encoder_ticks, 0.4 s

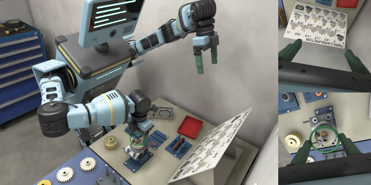R joints 130 32 -97 105 -81 86 -18, 484 -118 148, 0 1 -100, 100 0 0, 73. L joints 152 9 -84 44 -85 106 -144, 622 125 473, 32 0 -95, 0 100 0, 110. Torso joints 385. Base. Camera 894 -598 833, -54 62 -57, 74 67 3
3525,2409,943,3237,1130,3030,1840,73,3783,2152,1089,2549,1079,3258,415,110,385,0,0,2048

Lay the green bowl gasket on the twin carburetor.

3504,2408,925,3243,1104,3006,1845,69,3784,2152,1089,2548,1079,3258,414,110,384,0,0,2048
